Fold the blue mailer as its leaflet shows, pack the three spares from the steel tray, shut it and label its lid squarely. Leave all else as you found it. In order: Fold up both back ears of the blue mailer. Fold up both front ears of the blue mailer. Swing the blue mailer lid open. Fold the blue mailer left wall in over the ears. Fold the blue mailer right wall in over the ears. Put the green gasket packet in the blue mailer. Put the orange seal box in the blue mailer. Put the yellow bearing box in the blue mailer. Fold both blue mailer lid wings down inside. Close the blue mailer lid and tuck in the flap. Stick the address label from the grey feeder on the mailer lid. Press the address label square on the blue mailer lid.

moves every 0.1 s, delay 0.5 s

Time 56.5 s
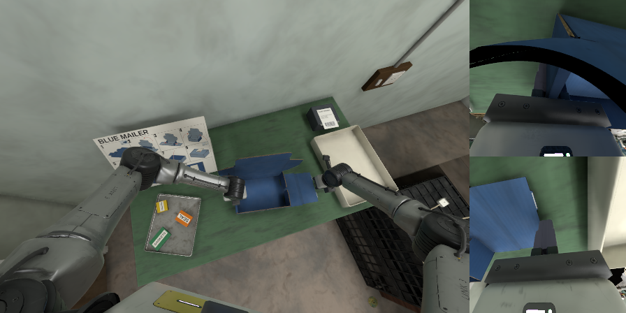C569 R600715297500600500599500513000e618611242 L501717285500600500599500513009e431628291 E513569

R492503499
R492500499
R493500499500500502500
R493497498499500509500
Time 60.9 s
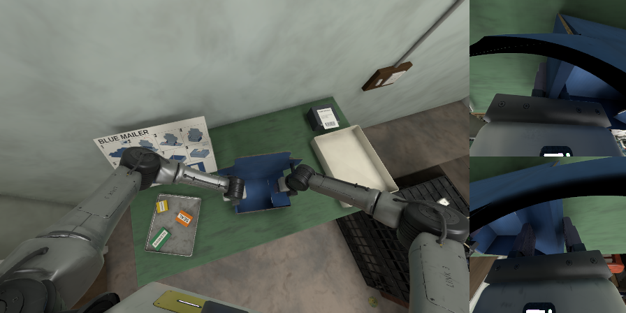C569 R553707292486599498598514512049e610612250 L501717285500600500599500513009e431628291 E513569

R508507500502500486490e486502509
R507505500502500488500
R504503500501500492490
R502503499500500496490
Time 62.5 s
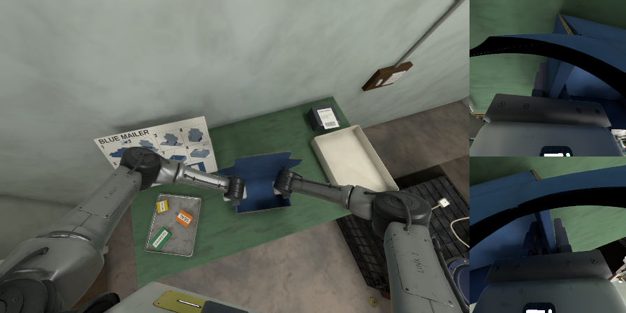C569 R559715292522597503597478513024e600617256 L501717285500600500599500513009e431628291 E513569

R503498499
R503498499
R504499500501501497500
hold
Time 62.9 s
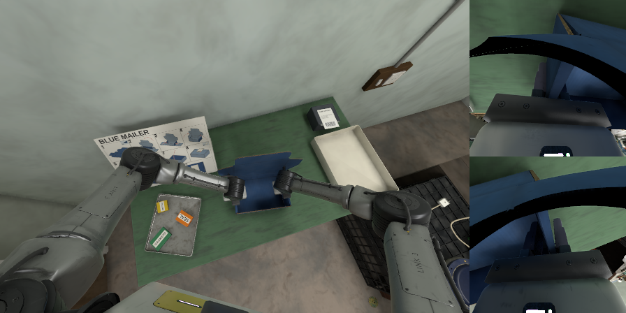C569 R559715292523597503596477513022e600617256 L501717285500600500599500513009e431628291 E513569

hold
hold
R504506500501501496509
R504511500
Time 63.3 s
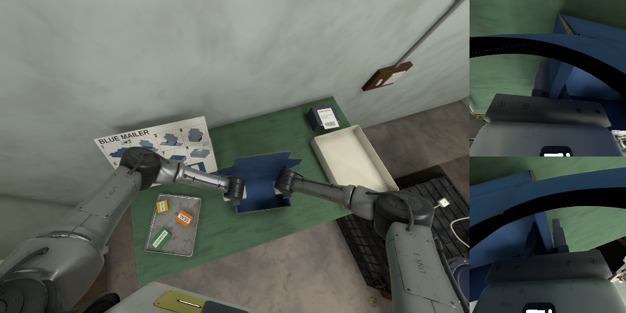C569 R559714292522598502597478513019e601616256 L501717285500600500599500513009e431628291 E513569

R503514500501501495500
R503517500
R503519499
R503521499
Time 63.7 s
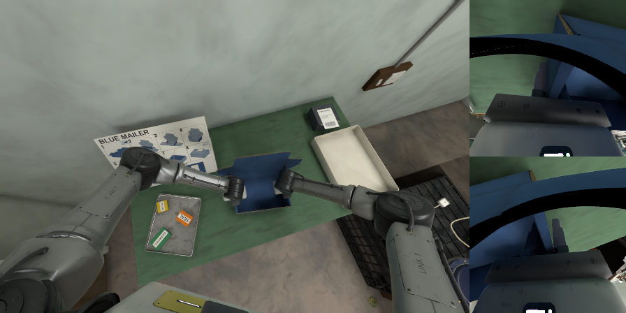C569 R559714292522598502597478513018e601616256 L501717285500600500599500513009e431628291 E513569

R503519498500502496507
hold
R503516498
hold
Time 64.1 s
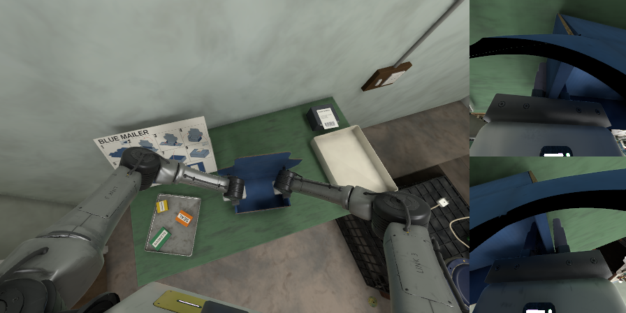C569 R559716292523597503597477513021e599617256 L501717285500600500599500513009e431628291 E513569

hold
R503516498500501497509
hold
R503515498500501498509
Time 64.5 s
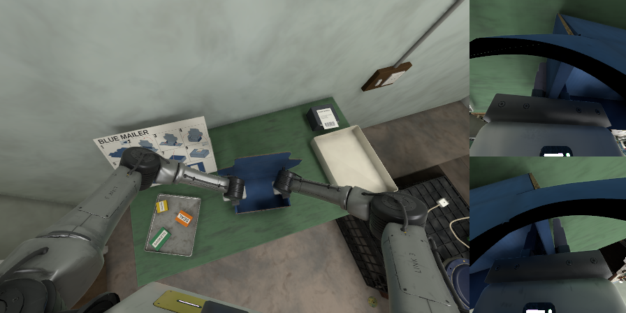C569 R559717293523597503597477512020e599618256 L501717285500600500599500513009e431628291 E513569

R503515498
hold
hold
R497501498499500506490 L497503499500500500513
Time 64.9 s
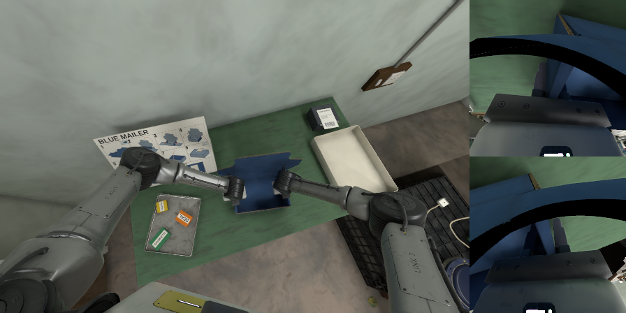C569 R559717293524597503596476512022e598618256 L501717285500600500599500513009e431628291 E513569

R493487499498500513510e517489496
R493471499498500515500e525479496 L496502499
R497461501498500513503 L497498500500499500514
R499462500498500510500 L499484500
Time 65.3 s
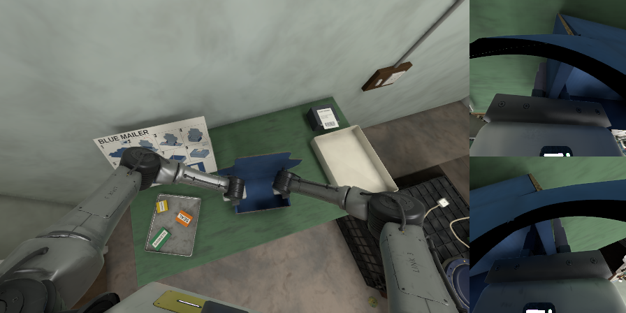C569 R559717293525597503596475512022e598619256 L501717285500600500599500513009e431628291 E513569

R501467500499499507512 L502469501
R502475501499492505500 L502458503500501500500e492480514
R504481502499484504500 L500456503500502500540e491478515
R507482503500477504500 L486469500500505500540e482481511
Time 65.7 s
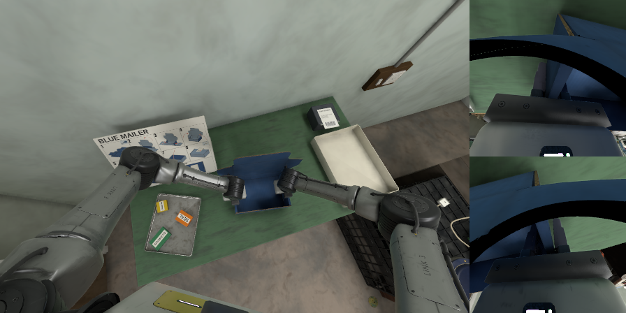C569 R558712292511599502599489513018e604614255 L500717285500600500599500513016e431628291 E513569

R508481502500474504500 L469486496500508500535e471486505
R508479502501471504500 L456496494500511500500e462486500
R508478503501470504500 L452497494500513500500e459485498
R509477504502469505500 L452499491499513500500e460486495
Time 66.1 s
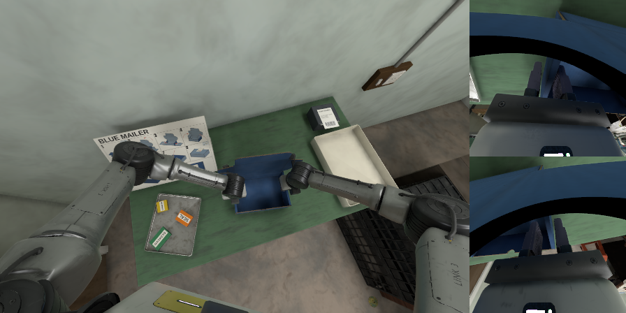C569 R558698292500600500599500517028e613606253 L500706285500600500599500513023e428623294 E513569

R508477503502469505500 L453502487499513500500
R507478502502470505500 L454504481500513500500
R506478504503470505500 L453506475500513501500
R505478506504470505500e507483498 L453507470500513501500e466494484
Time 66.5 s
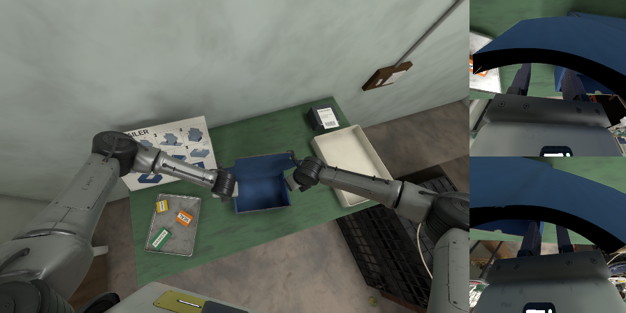C569 R561689293494600499586505551028e618598252 L490697284500600501600500502059e417616297 E513569

R504478508504469505500 L453508467500513500500e467494482
R503478511504469505500 L454508464500513500500e468495480
R502479514504471505500 L455509462500513500500e466499473
R501483517504477504500 L457509462500513500500e465501467
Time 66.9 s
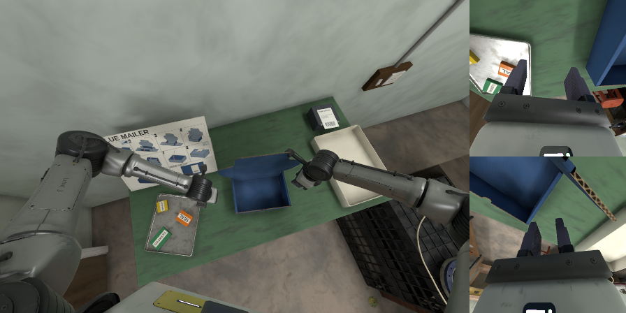C569 R564680295488599498555508583028e622590250 L470697279500600500599500483067e400611294 E513569

R499487520503484503500 L459509462500512500500e466501464
R496492528502492501500 L461508465500511500500e470499466
R496496534501497500500 L464508467500510500500e475496472
R497499524 L470506473500509501500e479495476
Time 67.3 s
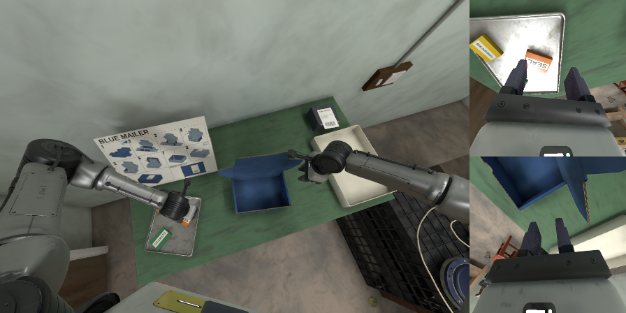C569 R566670298481598497513506599028e625584250 L450700265500600500594500465067e385609286 E513569

R499500509 L477504480499507500500e485496479
L485503487499504500500e490496486
L491502493500502500500
hold
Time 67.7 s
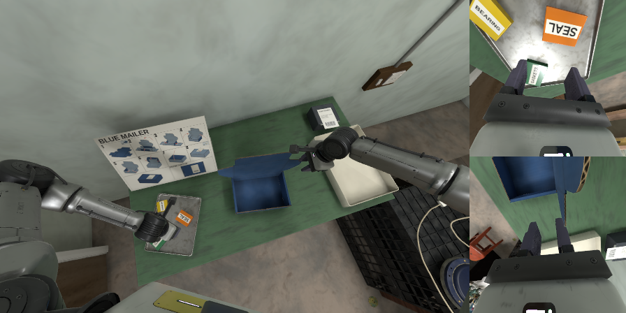C569 R566664307478597496488501599028e623581253 L433704249500600500586500448067e371608272 E513569

hold
hold
hold
hold
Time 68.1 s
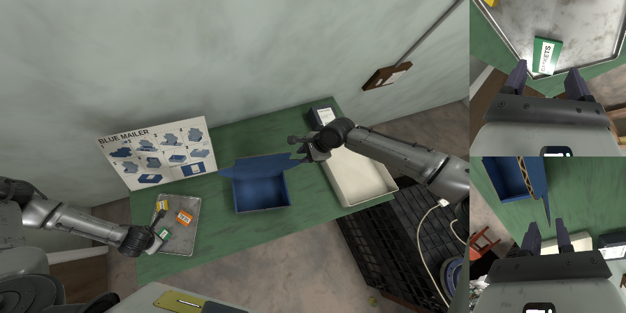C569 R565664313478597496487501599028e619582257 L422706240500600499580499440067e364607264 E513569

R501500501
R502500501
hold
hold
hold
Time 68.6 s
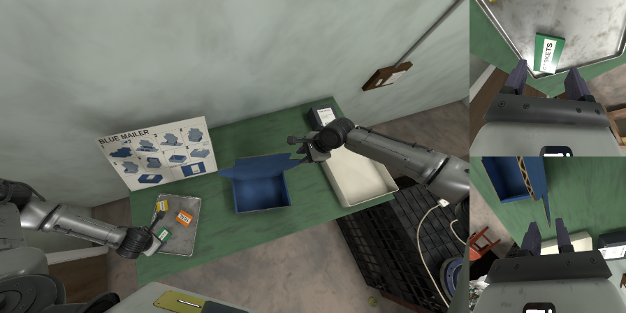C569 R565664313478597496487501599028e619582257 L422706240500600500579500439067e364606263 E513569

L499516500500501500500
L499530499500501500497
L501530499500501500500
L500520500
L499513501
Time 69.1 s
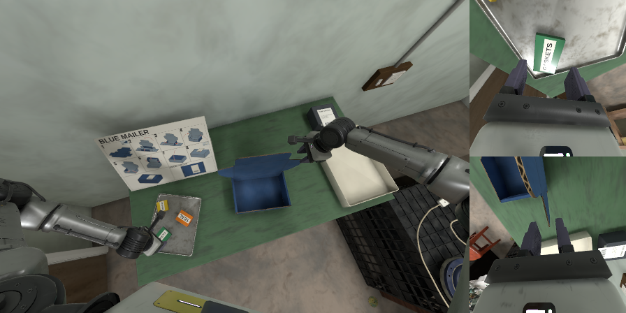C569 R566664313478597496487501599028e619582257 L422706240500600500579500439067e364607263 E513569

L500508500
L500504500500500500497
L500501500
L499500500500500500497
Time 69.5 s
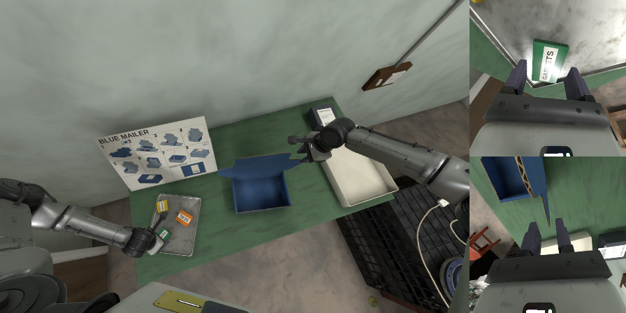C569 R566664313478598496487501599028e619582257 L422715239500600500579500438067e367612263 E513569

L500500500
L500500500500500500497
hold
L500500500500500500497
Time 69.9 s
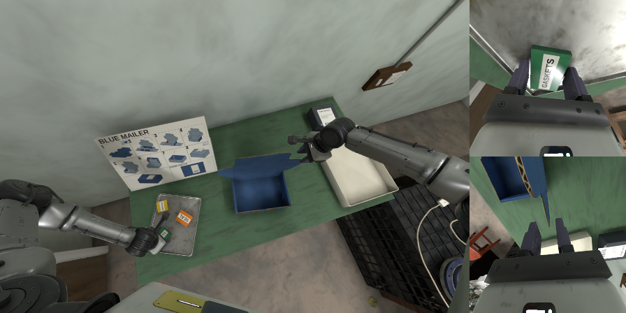C569 R566664313478597496487501599028e619582257 L421719240500600500579500438061e369615263 E513569

hold
L500499500500500500497
L500493500
L501486500e496492503
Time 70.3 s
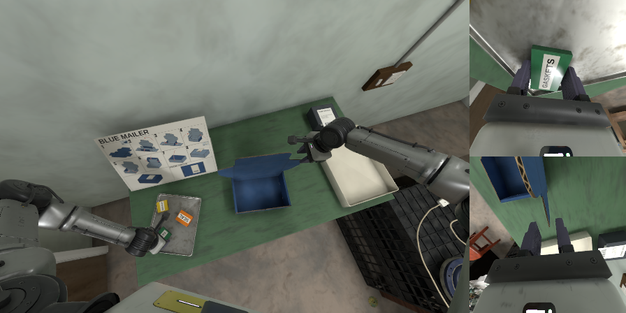C569 R566664313478597496487501599028e619582257 L421719240500600500579500438055e369614263 E513569

L506476504e495488505
L512470508e494486506
L519473514500498500500e500491509
L525480519500495500500
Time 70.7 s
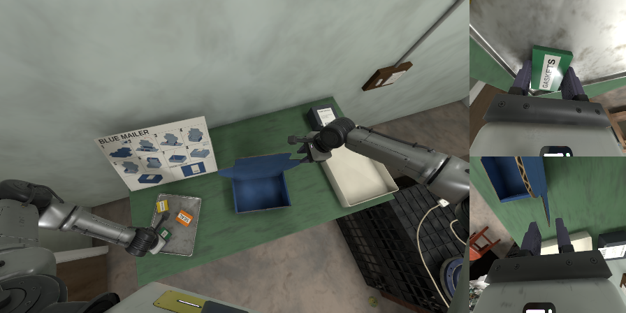C569 R566664313478597496487501599028e619582257 L421719240500600500579500438052e369614263 E513569

L533485526500491500500
L538486531500487500500
L543488535500484500500e524509523
L546489537500482500500e529510525
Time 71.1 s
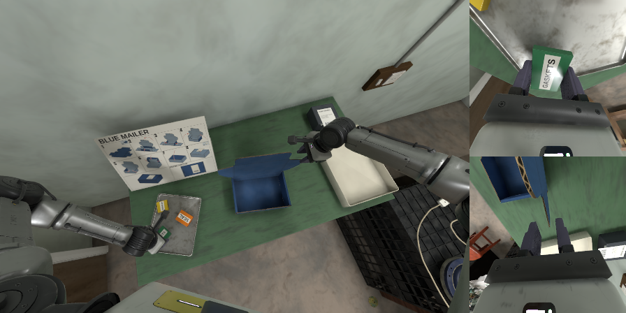C569 R566664313478597496487501599028e619582257 L424710241500600500579500438051e367610264 E513569

L550490538500481500500e533512525
L552491537500480500500e536514523
L553493536500481500500e539515521
L554495532500483499500e542515519
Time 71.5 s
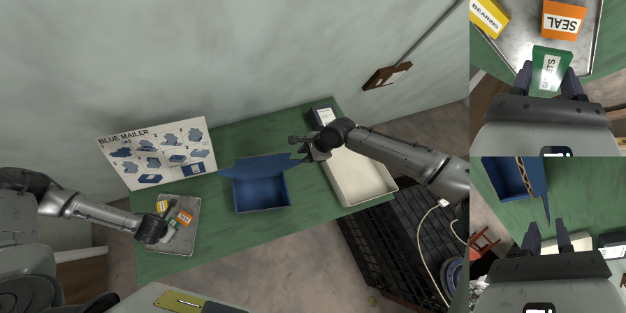C569 R566664313478597496487501599028e619582257 L436702251500600500586500448051e371610271 E513569

L553496526501486499500e543514517
L551498519501489500500
L551499514500492500500
L551500510500494500500
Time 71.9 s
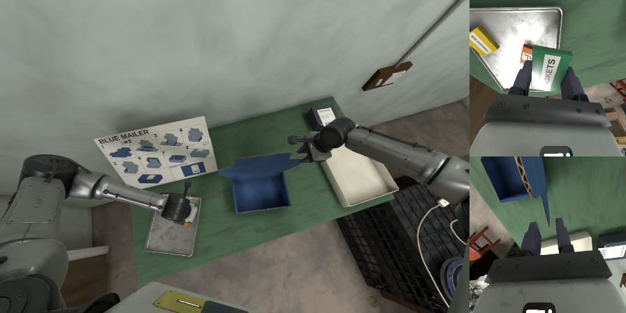C569 R566664313478597496487501599028e619582257 L457698267500600500596500474051e385615281 E513569

L553501509500495500500e549511507
L555502508500495500500e551509505
L555501509500496500500e552508503
L554501508501496499500e551506500
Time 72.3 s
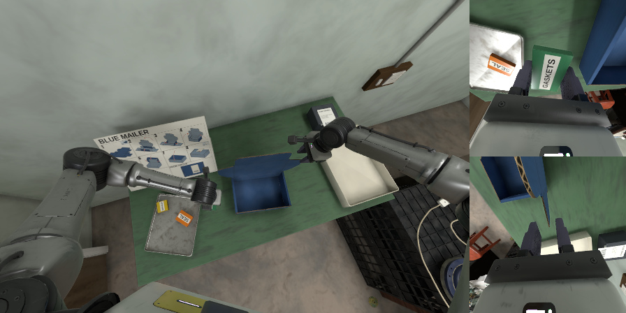C569 R566664313478597496487501599028e619582257 L479696278500600500600500495051e403622288 E513569

L553502508501496499500
L552502508500497500500
L549502507500498500500
L545501506500498499500
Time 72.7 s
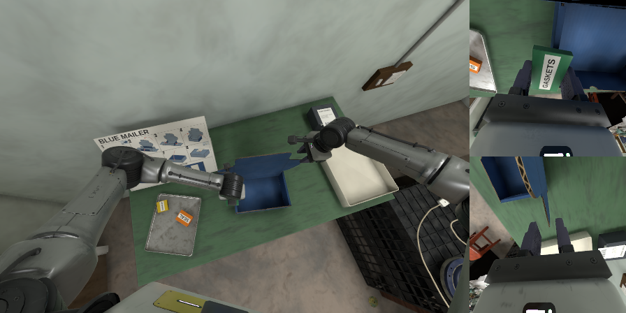C569 R566664313478597496487501599028e619582257 L501697282500600500600500503051e424627291 E513569

L537501506500498499500
L529501505501498500500e531496494
L519501503e521496497
L511500502500499500500
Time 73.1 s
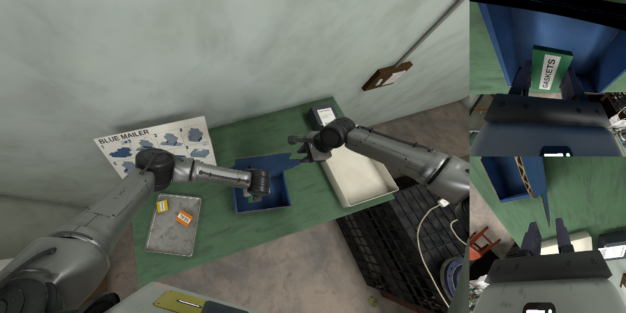C569 R566664313478597496487501599028e619582257 L524698286500600500600500509051e445629290 E513569

hold
hold
hold
L500500500
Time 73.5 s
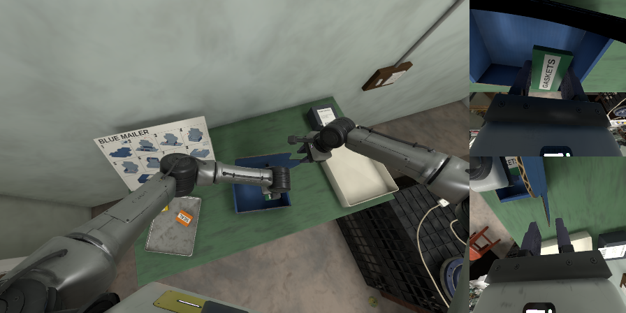C569 R566664313478598496487501599028e619582257 L540698288500600500599500512051e462629286 E513569

L500503500
L500517502
L499533504
L499542504
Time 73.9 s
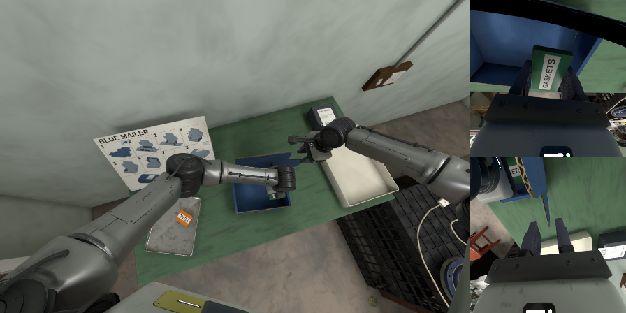C569 R566664313478597496487501599028e620582257 L543698289500600500599500513051e465628286 E513569

L500541503
L500530503
L500519501501500500512
L500509501
hold
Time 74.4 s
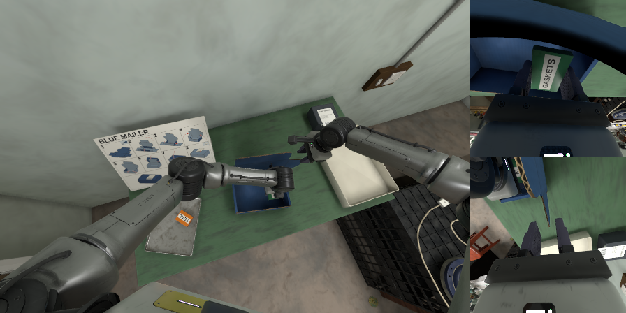C569 R566664313478597496487501599028e620582256 L543705290500600500599500513051e467630283 E513569

L500501500
hold
hold
hold
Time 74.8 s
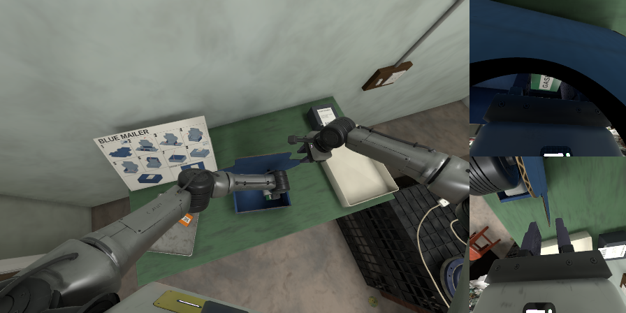C569 R566664313478597496487501599028e620582257 L543718291500600500599500513051e472633276 E513569

hold
L500481500e491493513
L500462500e482488523
L497451498e478486526
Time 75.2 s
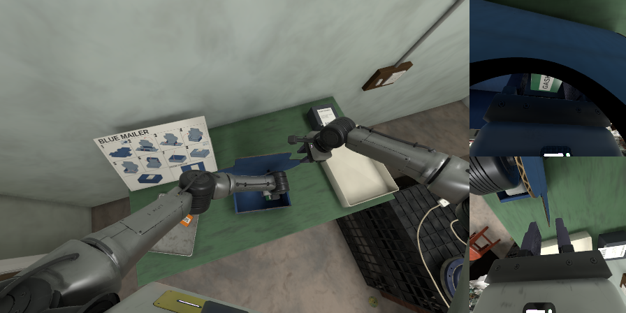C569 R566664313478597496487501599028e620582257 L543719291500600500599500513063e473634275 E513569

L493452493499500500515
L480468491499503500500
L465487493500506500500
L451497494500509500500
L445498494500510500500e448496513
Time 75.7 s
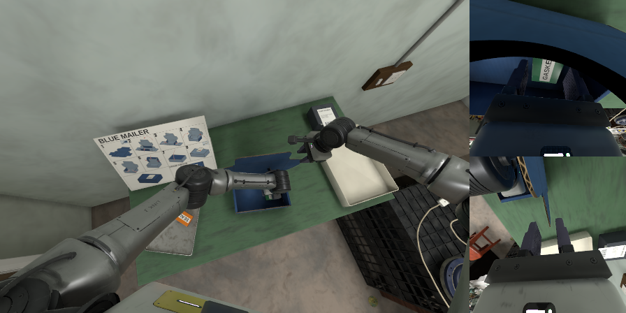C569 R566664313478597496487501599028e620582257 L543712290500600501599500513063e469631280 E513569

L441498493499511501500e445493512
L439498493499512501500e443491508
L436499491500512500500e441490504
L436498492500512500500e441487501
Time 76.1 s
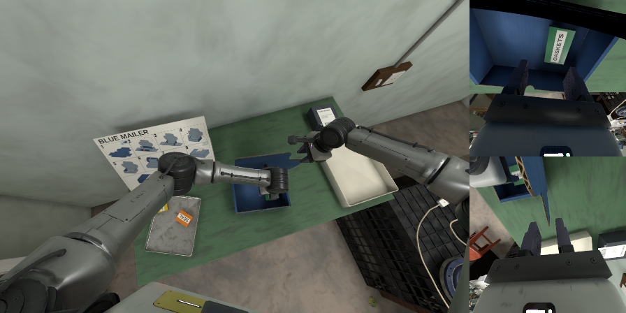C569 R566664313478597496487501599028e619582256 L535698288500600500600500508066e456629288 E513569

L438499492500511500500e444486498
L442499493500511501500e449485495
L446502489499510501500e453486492
L448505485499510500500e456487489
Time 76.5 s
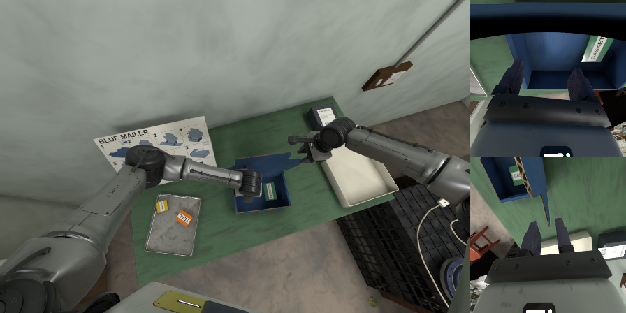C569 R566664313478597496487501599028e619582256 L511697285500600500600500492078e433627292 E513569

L449509478500510500500e459490485
L450511473500510500500
L453514470500509500500
L457514471500508500500
